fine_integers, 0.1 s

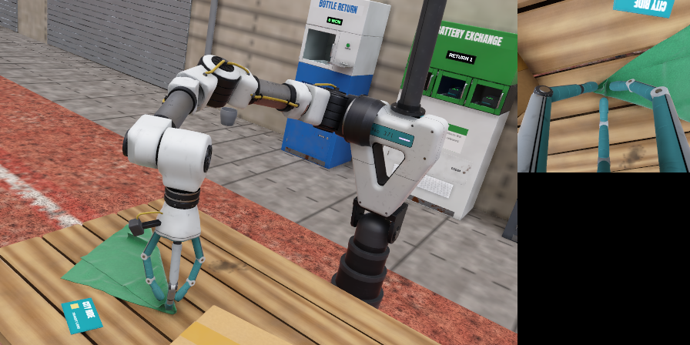R 703 -124 30, 0 0 -100, -69 -73 0, 23, tips 0 -18 199, 15 9 200, -15 9 200. Base. Camera 1228 371 589, -78 -52 -36, -60 78 17
70310,-12356,3011,-29187,11572,-29,2254,0,-1771,19932,1508,885,19957,-1530,911,19974,0,0,0

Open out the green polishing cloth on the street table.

70379,-15568,7482,-29875,9636,-9,2223,0,-1764,19935,1492,888,19961,-1578,884,19985,5,-11,0
